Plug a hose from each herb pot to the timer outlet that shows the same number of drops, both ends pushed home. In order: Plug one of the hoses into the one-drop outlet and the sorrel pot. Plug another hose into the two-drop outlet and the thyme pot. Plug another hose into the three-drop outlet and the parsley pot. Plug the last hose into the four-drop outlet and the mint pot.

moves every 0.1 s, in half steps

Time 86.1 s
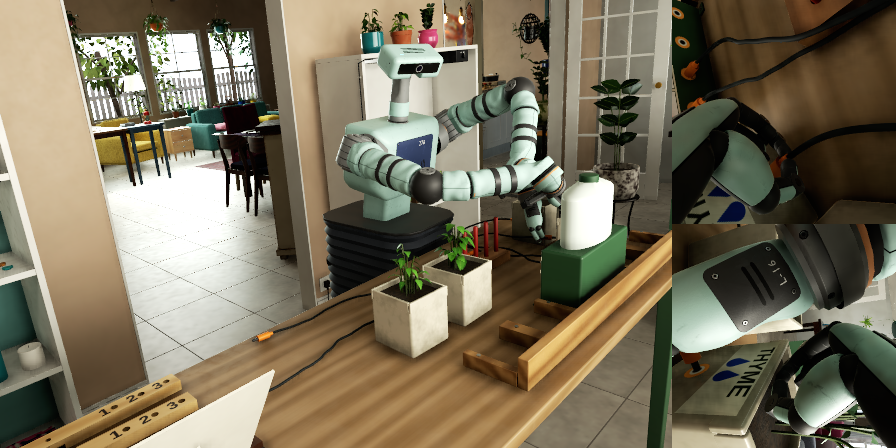C517 R649612597553585502522484596000t514534590i516543591m506537561e551577574 L634631602541588526520464591000t514470590i516454592m506463554e638532662

R498508499 Li500504498
R498510499m500500497 L500498500
R498510499 L503498499i501504498
R498512499t501505498i501495498 L505500498501506503500i501505497
R498514499t502508496i501492496m500500498 L506500496502512505500t501494497i501506496
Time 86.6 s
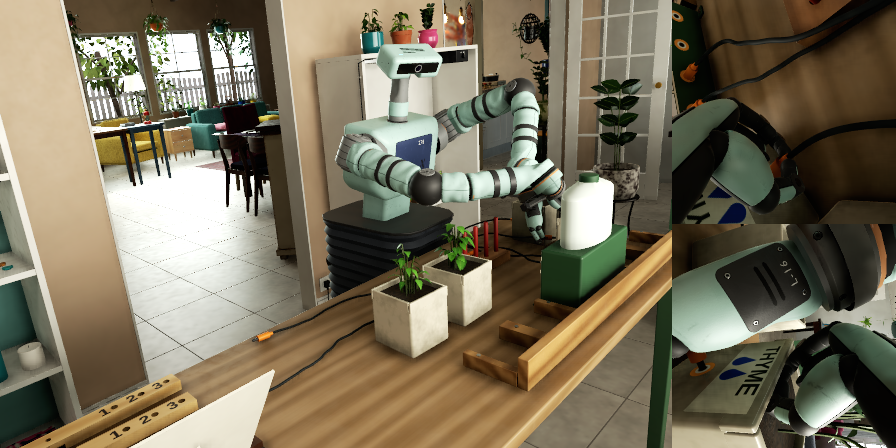C517 R649613596554584502522483596000t514534590i517542590m506537558e551578574 L634631602540588525523464590000t514470591i516454592m506463554e639533662

R499516497m500500497 L506500496503516508500t501493497i501507496m500500499
L507500499503520508500t501492496
Rm500500498 L510498498502516505500t501491496i501508496
Rm500500498 L510498496501508503500i502508495
L513498495
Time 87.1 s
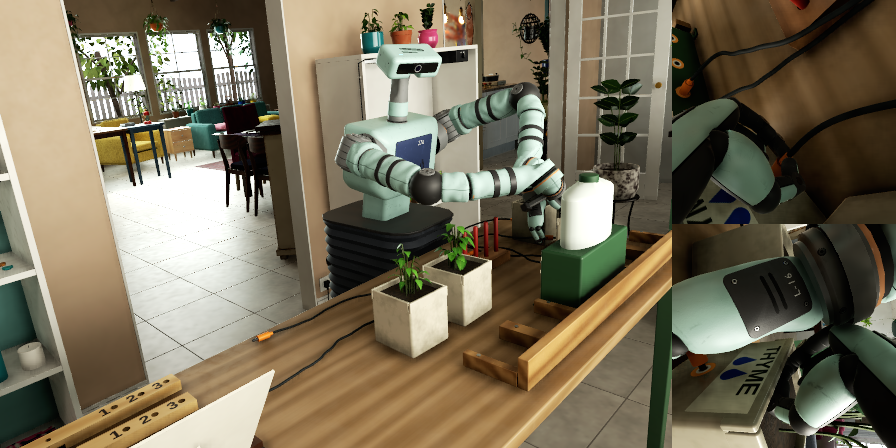C517 R649613596553585503522483596000t514535589i517542590m506537554e551578575 L635631601540589521535464586000t515469590i517454592m506463553e644537665

Rm500501498 L518498494
R498514499 L518498494
L520496493
L520496493
L520496493
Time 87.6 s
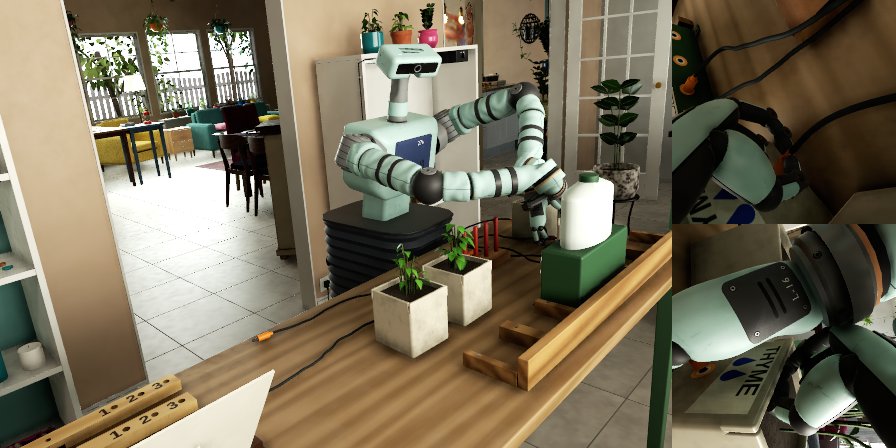C517 R650613596552586503522483596000t514535589i517542590m506538553e552578575 L637631600542588520534464587000t518469590i520454592m506463553e644537665

L519494495
L521494496
hold
hold
hold
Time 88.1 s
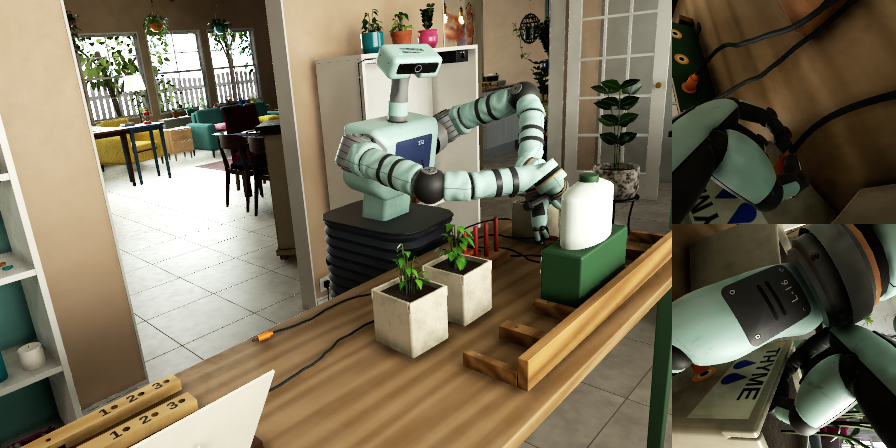C517 R650613595551586504523482596000t514534589i517542590m506538553e553578576 L638631599544588519534464587000t518469590i520454592m506463553e644536664

hold
hold
L514494502
L514494504
L511494505
hold
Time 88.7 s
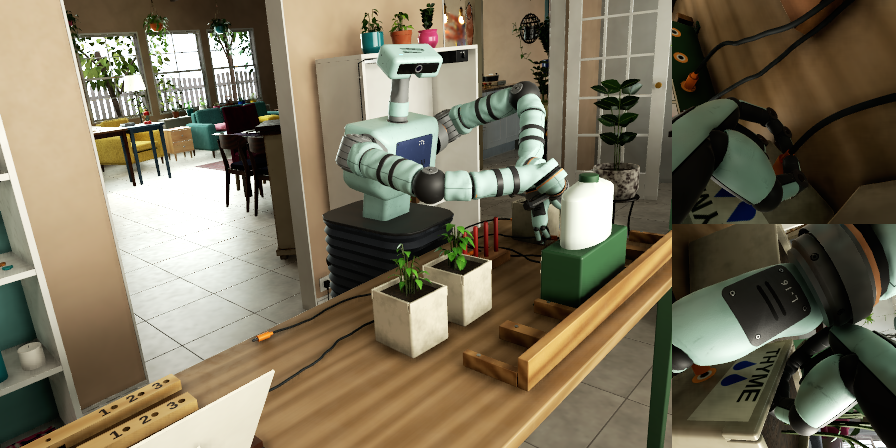C517 R650613595550586503523483596000t514534590i517542590m506538553e553577575 L638631600544588520534464587000t517469590i520454592m506463553e644536665

L510492502505500513500
L511492505
L511494505
L512498503
L511500500
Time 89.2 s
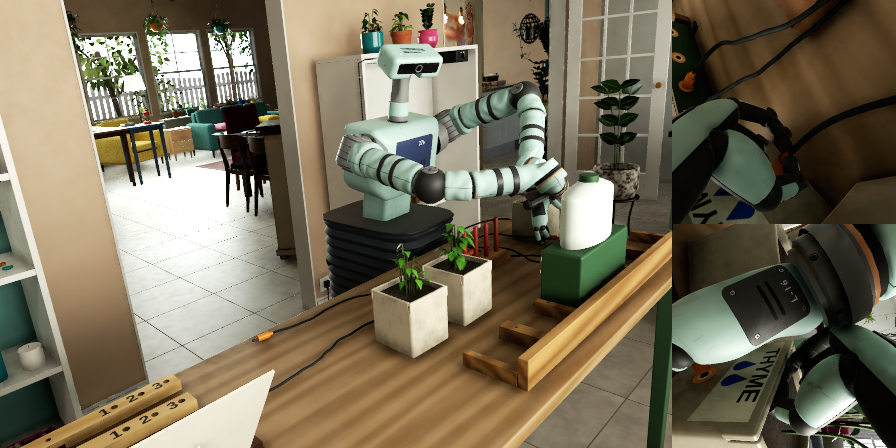C517 R650613595550587503524483596000t514534590i517542590m506538553e553577575 L638631600544587520534463586000t517469590i520454592m506463553e644536665

L509498499
L508498497
L509496495
L508494497
L511494500
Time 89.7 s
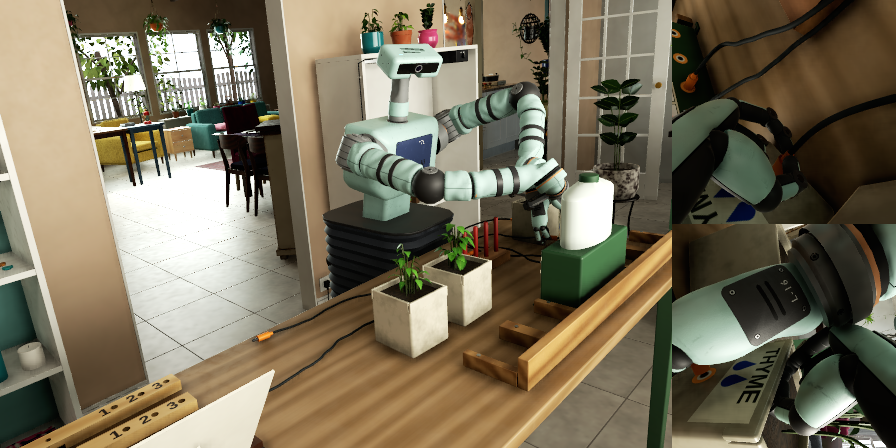C517 R650613595550586503523483596000t514534590i517542590m506538553e553577575 L638631600544588519534464587000t517469590i520454592m506463553e644536665

L512494503
hold
hold
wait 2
L513494501
L514490502
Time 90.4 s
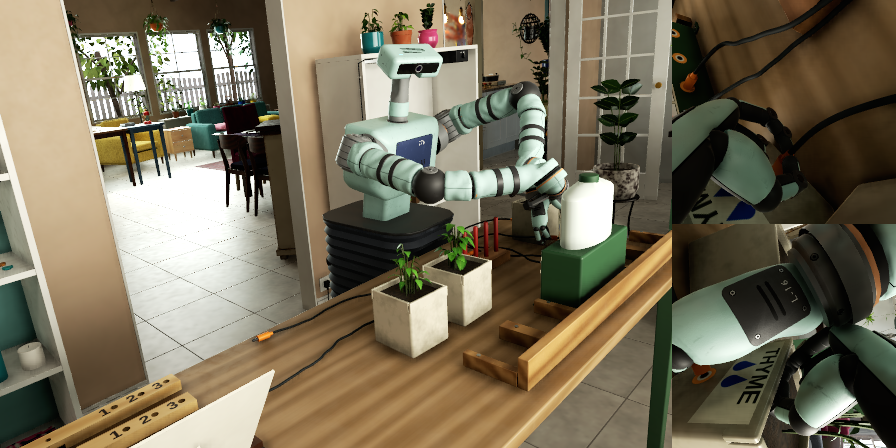C517 R650613595550586503523483596000t514534590i517542590m506538553e553577575 L638631600544588520534463587000t517469590i520454592m506463553e644536665

L514488502
L514490504
L515494506
L513498505
L510502502
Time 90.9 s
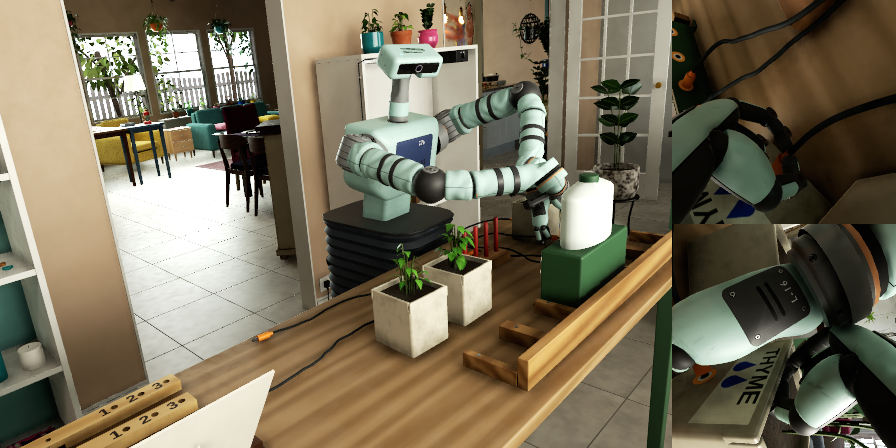C517 R650613596550587503524483596000t514534590i517542591m506538553e553577575 L639631600545587521534462586000t517468590i520454592m506463553e644536665

L510502498
L509500495
L508496492
L509492495
L511492500
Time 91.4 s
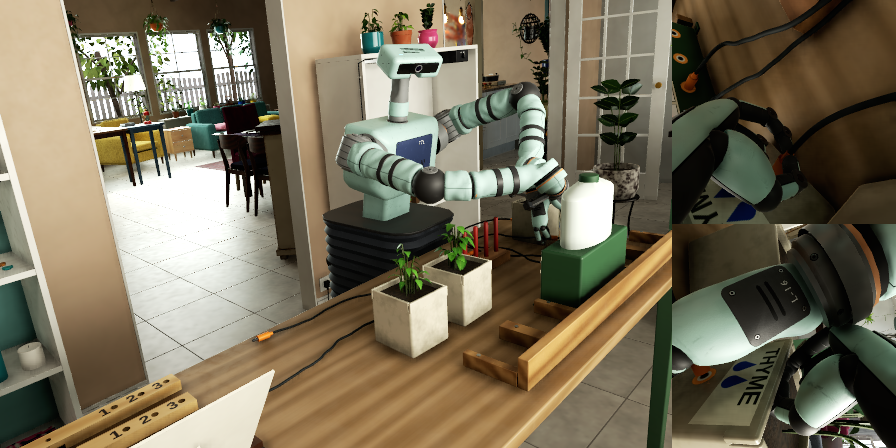C517 R650613595550586504523482596000t514534590i517542590m506538553e553577575 L638631600544588519534464587000t517469590i520454592m506463553e644536665

L514494504
hold
L512494503
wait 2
L513494501
hold
L513490501
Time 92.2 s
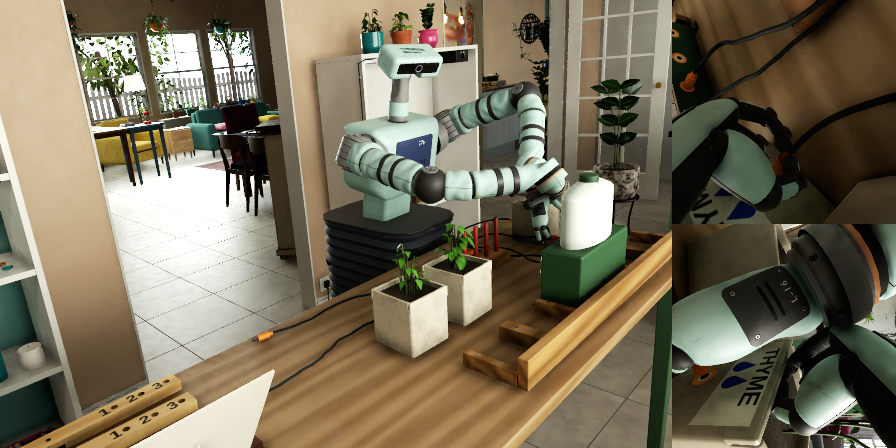C517 R650613595550587503524483596000t514534590i517542591m506538553e553577575 L639631600545587520534463586000t517468590i520454592m506463553e644536665

L513488501
L514490504
L515494506
L514498504
L513500501
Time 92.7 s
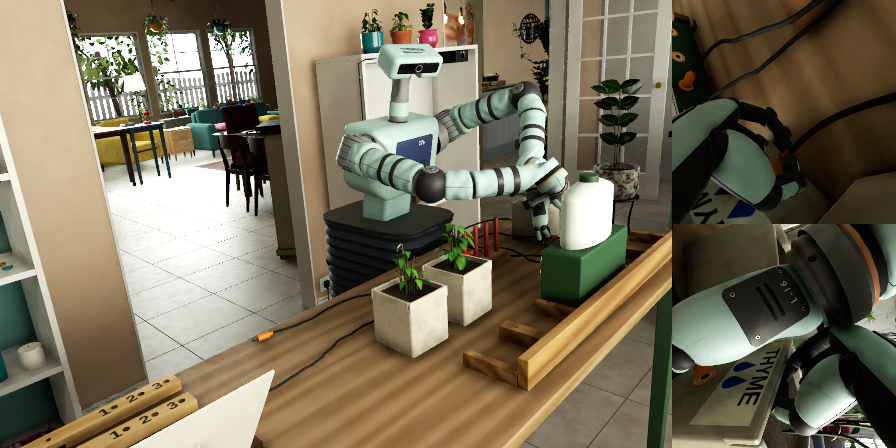C517 R650613596549587503524483596000t514534590i517542591m506538553e553577576 L639631600545587520534462586000t517468590i520454592m506463553e644536665

L510500498
L509500493
L509496493
L510492496
L512492498
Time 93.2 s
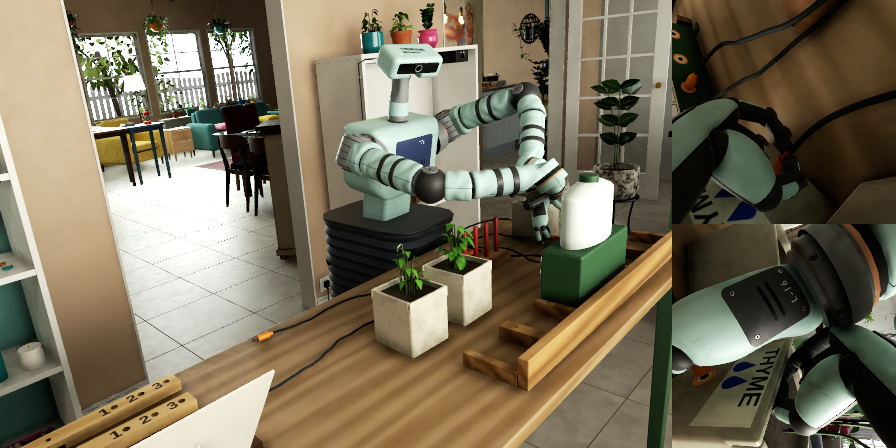C517 R650613595550587504523482596000t514534590i517542590m506538553e553577576 L639631600545587519535464586000t517468590i520454592m506463553e644536665

L514494504e521520511
Le524522514
hold
hold
R494506504498498495500 L506496500500498504500
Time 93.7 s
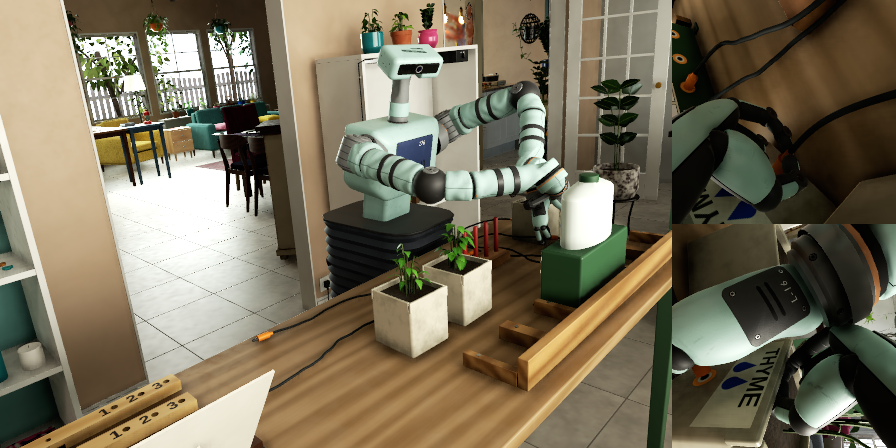C517 R650613595550587504524483596000t514534590i517542591m506538553e553577575 L639631600545587519535463586000t517468590i520454592m506463553e644536665

R497496501500500500500 L501496498498500495500
R498492495 L497498497497502492500
R500492489t502508496 L495498496494500493500e498504495
R499494487e505498504 L494498498494500493500
R499498487e506496507 L497498497495500491500e502512496
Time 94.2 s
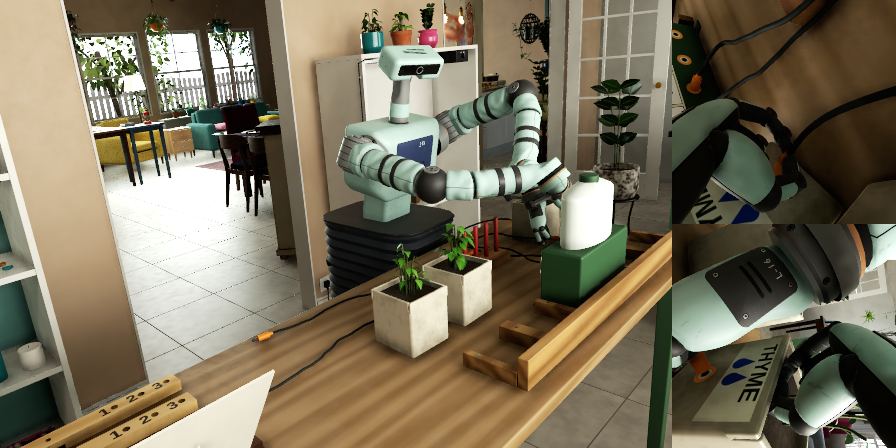C517 R651612593549587504524482596000t514534590i517541591m506538553e554577575 L639631598554583515531464588000t516469590i520454592m506463553e640534663

R499504491i501493495
R499516497
R498512499 L501500498
R498516499 L503500497t499493496i497507496
R498516499 L508498497t499494497
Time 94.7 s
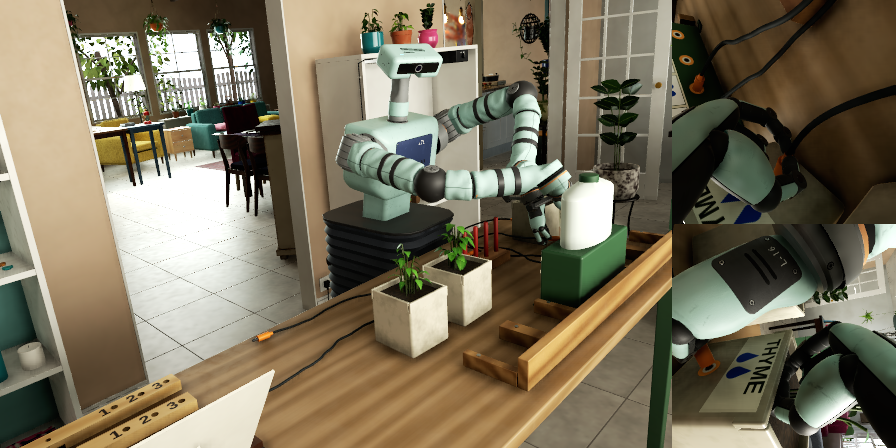C517 R651613592550586504524482596000t514534589i517542590m506538553e554577576 L639630598556582513530465589000t516469590i519454592m506463553e641535662

Ri501492496 L510498496t499493497
L515498495t500492496i501509495
L519498495t501491496
L521496496
L520496498
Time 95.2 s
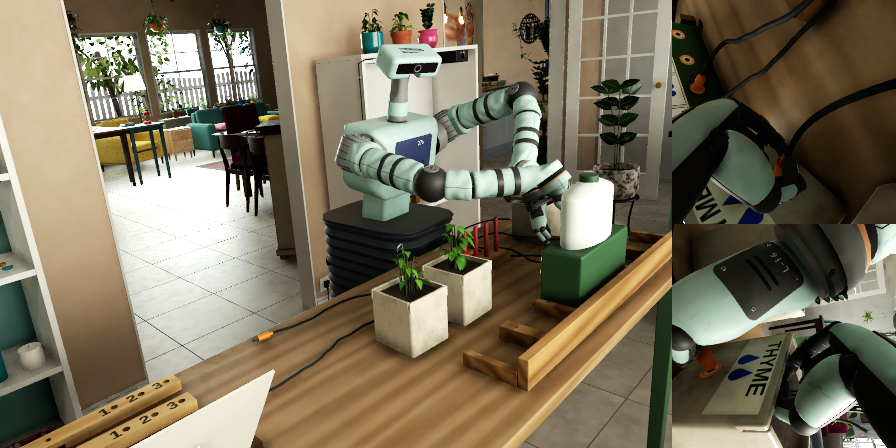C517 R651613591550587504524482596000t514535589i517542590m506538553e555577577 L639630597555582513531465588000t516469590i516454591m506463553e641536662

L522496498
L523494497
hold
hold
hold
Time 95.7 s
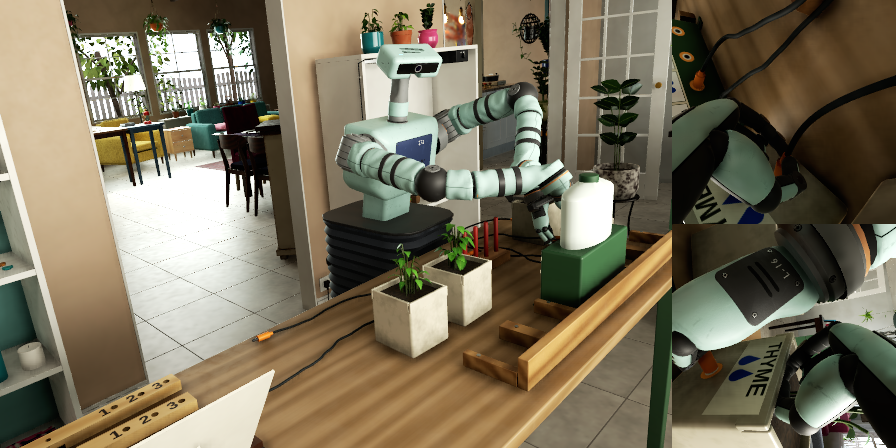C517 R651613591550587504524482595000t514535589i517542590m506538553e555577577 L641630596555582513531465588000t516469590i516454591m506463553e642536663

hold
hold
R493516501 L514496497
R496516500 L515496495
L515496495
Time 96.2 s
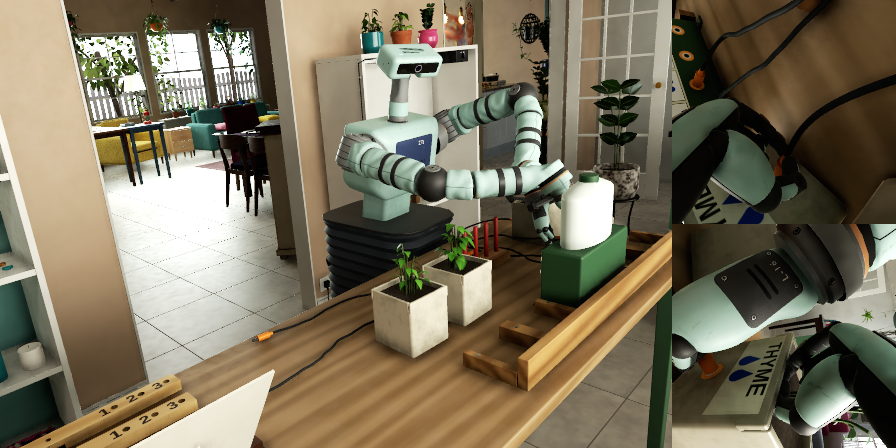C517 R651613591550587504524482595000t514535589i517542590m506538553e555577577 L641631596555582513531465588000t516469590i516454591m506463553e642537662

R497516501 L516498494
L516498494
L515498495
L517498496
L518498494
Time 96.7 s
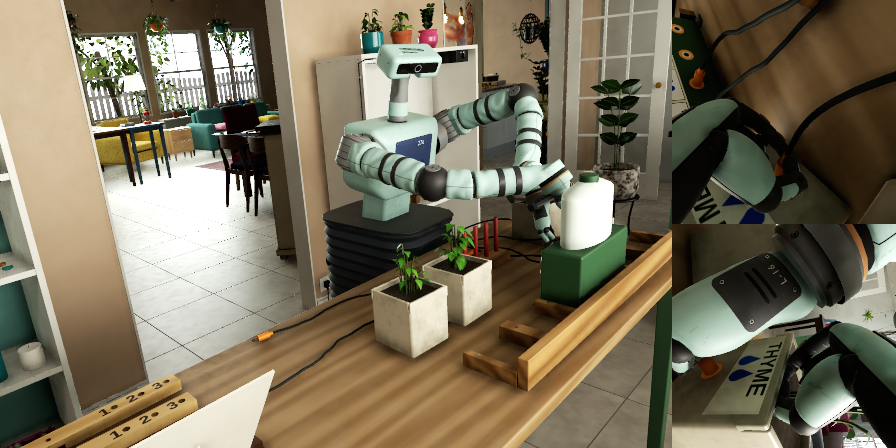C517 R652613591550587504524482595000t514535589i517542590m506538553e556577577 L641631596555582513531465588000t517469590i516454591m506463553e642537662

hold
L517496496
hold
hold
R497496501t502506497i501494497m500500501 L512496498t499492497i501507497m500500501
R497476501t501499499i499501499m500499504 L506496500t498498499i500500499m500501504
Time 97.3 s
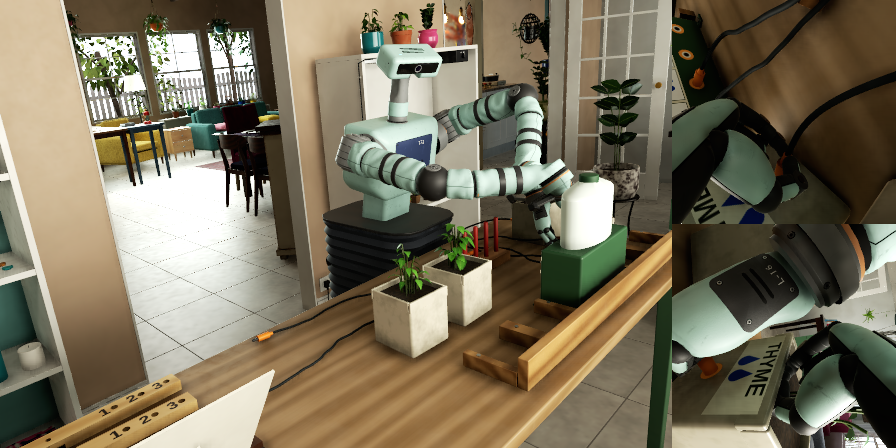C517 R652613591549587504524483595000t514534590i516542591m506538553e556577577 L641631595555582513531465588000t517469590i516455591m506463553e642537662

R497462503t501491502i498510501m500500505 L501498503t498505501i499492501m500500505
R497458503t501489501i498513501m500499508 L498496506t497508502i498490501m500502507
R496456500 L495494507t497508502i498490501m499500506
R488450497 L493490506t498506500i499495500
R475428487m500500502 L489484506t500502500
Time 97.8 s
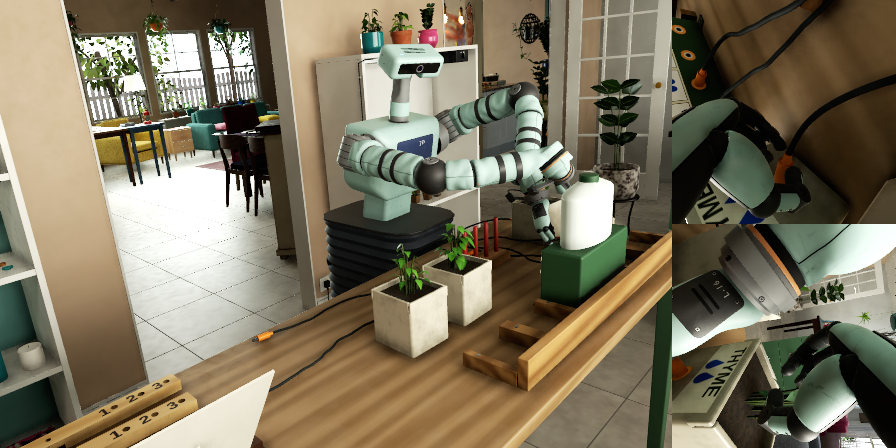C517 R650600590550587503524483596010t515524591i514555592m506537561e554571575 L641630596556582513530465589011t514478591i514444592m505464561e641536662

R462408476i500501500 L486478507t500500499m500500501
R452400465e475470481 L486474507
R442400456e469474481 L488470508
R432408450499506502500 L490468509498496499500
R425418445499516502500 L492466510496492498500
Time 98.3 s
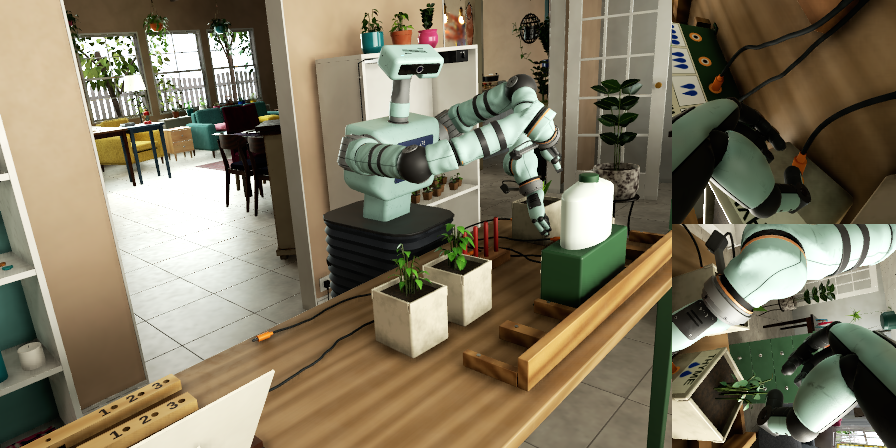C517 R635574577550587501527483595010t515523591i514556592m506537562e543561568 L638622598556582514529466590011t514477590i514444592m505464562e640530664

R417432439501524503500 L493464512496488498500
R410444434500530504500 L496464516496486498500
R407460433498538504500e400472480 L500464515496486498500
R405472432498542504500 L502466516494484498500
R404486429498546506500 L504466517494482498500
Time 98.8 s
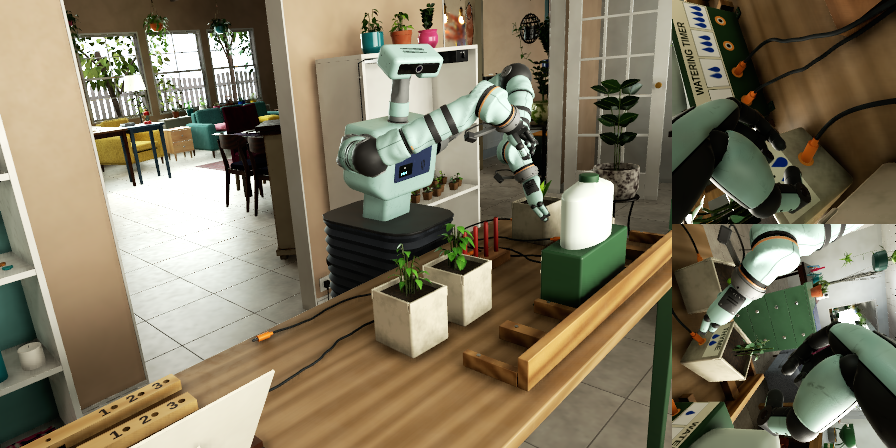C517 R609563558545588484559485580010t515523591i514556592m506537562e516553561 L637613601555582517515470594011t514477590i514444592m505464562e638522668

R404496429498548506500 L506468516494480498500
R406506430498548506500 L508470516493480497500e484476506
R407514433498550506500 L510472517493480497500
R409522434498552506500 L511474515493478497500
R411528437498552506500 L513476516493476497500
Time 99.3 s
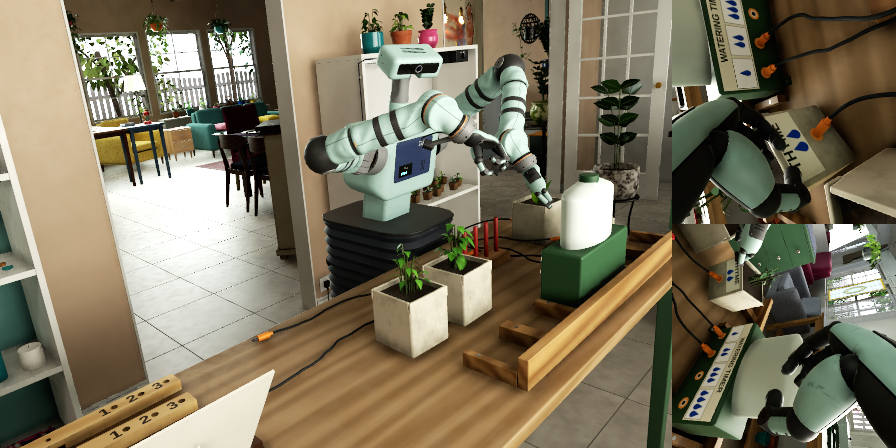C517 R583567537528589464590490543010t515523591i514556592m506537562e488550565 L640606605553582523495476597011t514477590i514444592m505464562e634515671

R413536438498550506500 L513480516493476497500
R415542439498550506500 L514482514493478497500e497496501
R422544443498548506500 L512486512493478497500e508506501
R431540452498542506500 L511492511493480497500e503506497
R449532466498532506500 L510496508494486498500
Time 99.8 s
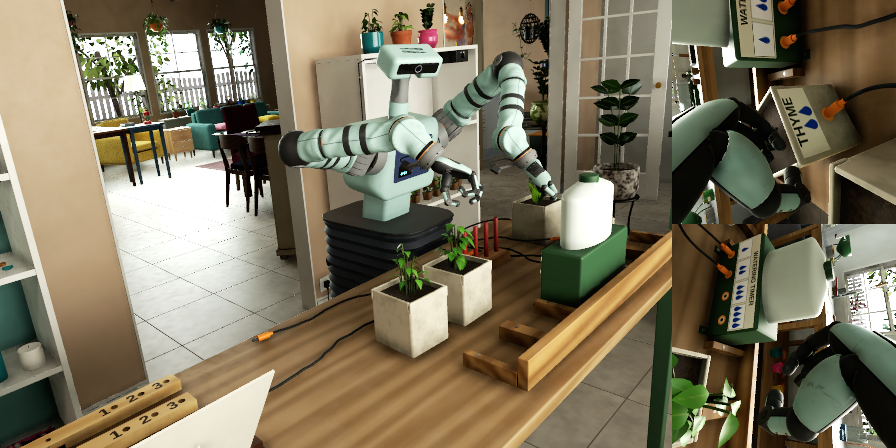C517 R561579520506589455600494501010t515523591i514556592m506537562e472546573 L643603608550582528475483595011t514477590i514444592m505464562e634513672

R467520480498520504500 L507496505496490498500
R484508491497510501500 L502496505
hold
hold
hold
hold
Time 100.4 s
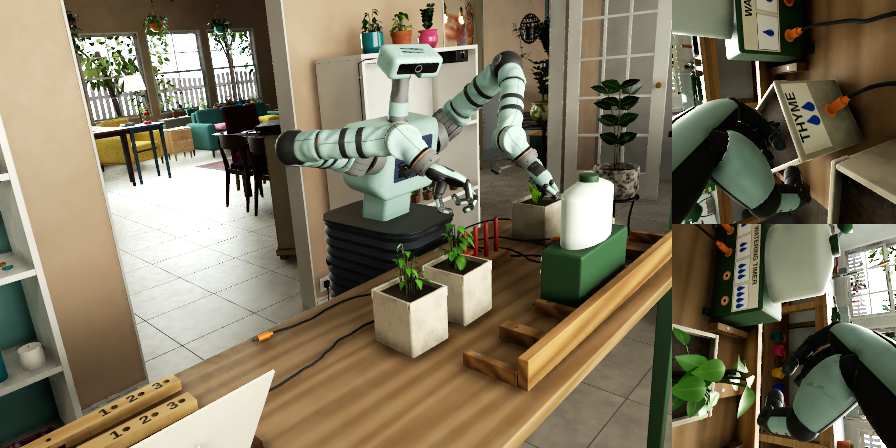C517 R557581518502589454600495494010t515523591i514556592m506537562e470545574 L643602608549582528472484595011t514477590i514444592m505464562e633513672

hold
R502496505
hold
hold
R501496503
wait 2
B499496500
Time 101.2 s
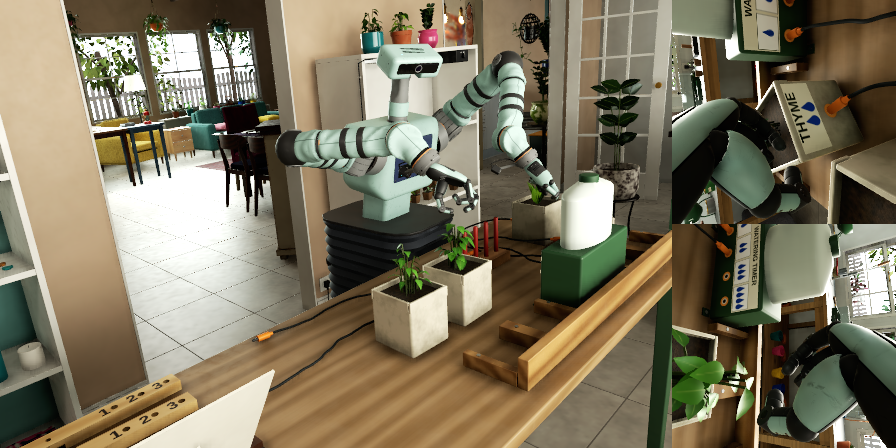C517 R558581518502589454600495494010t515523591i514556592m506537562e470546574 L643602608549582528472484595011t514477590i514444592m505464562e633513672

B497488500
B495480501
L492496499501500498500 B493472501
B491464501
L494496498 B490458501
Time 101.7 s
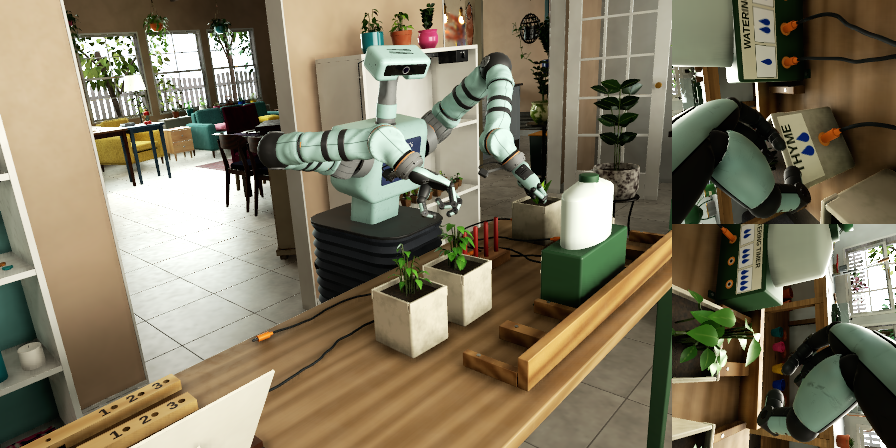C517 R545581511502589454600495495010t515523591i514556592m506537562e459545568 L631603601549582529472484595011t514477590i514444592m505464562e621513665

B489452502
B487446502
B486441502
B485438502
B484435502
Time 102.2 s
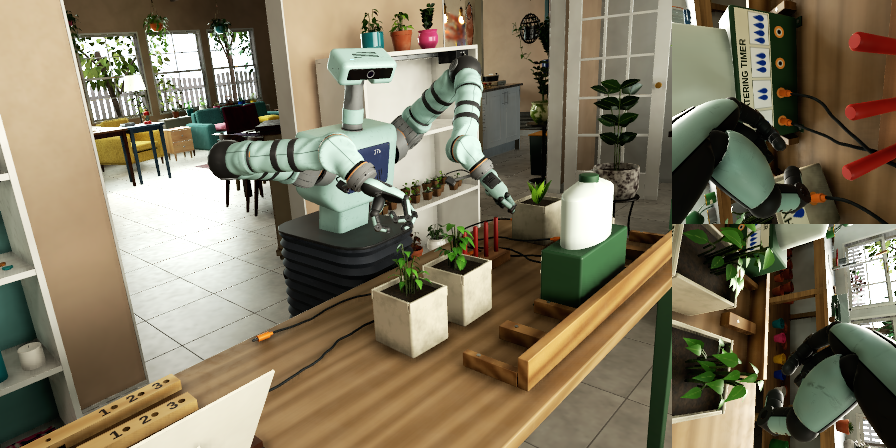C517 R518581494502589454600495495010t515523591i514556592m506537562e433545551 L603603585549582529471484594011t514477590i514444592m505464562e595513650

B483434502
B484433502
B484434502
B484435502
B485437502
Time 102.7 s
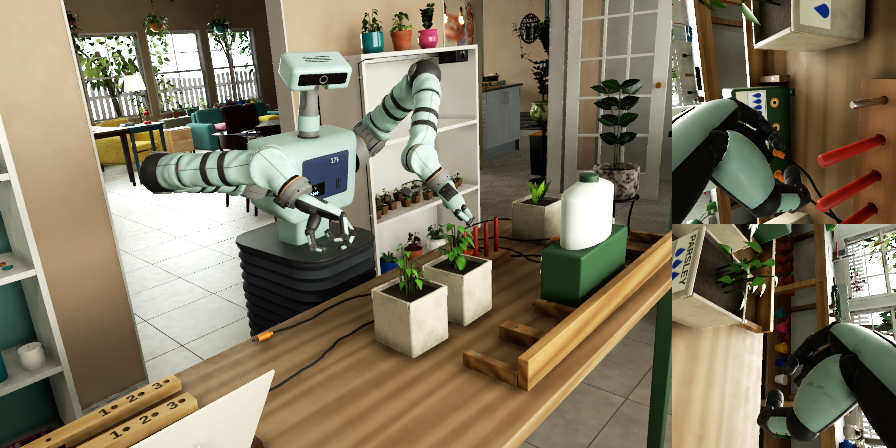C517 R487581475503589454600495496010t515523591i514556592m506537562e402546531 L571603567549582530470484594011t514477590i514444592m505464562e562513632

B486441502
B486446501
B488451501
B490457502
B492461504
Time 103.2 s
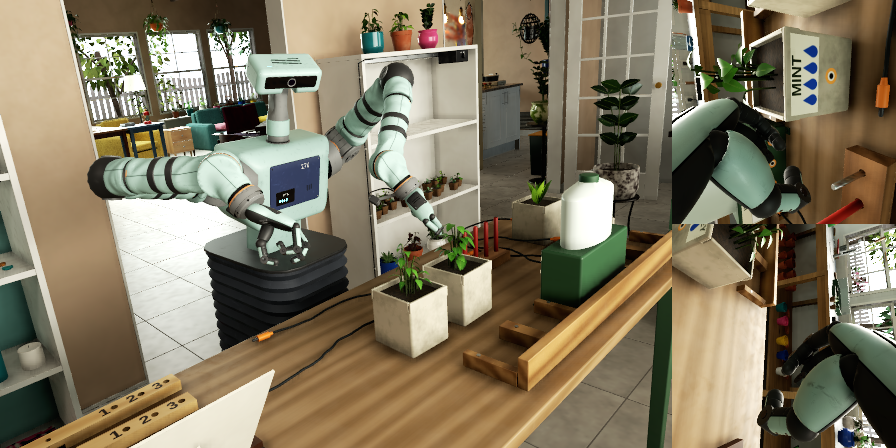C517 R469580463502588453600496498011t515523591i514556592m506537562e377545516 L551603555548583529469484594011t514477590i514444592m505464562e537512617

B492468500
B493477498
B496486499
hold
R516502504501500503500
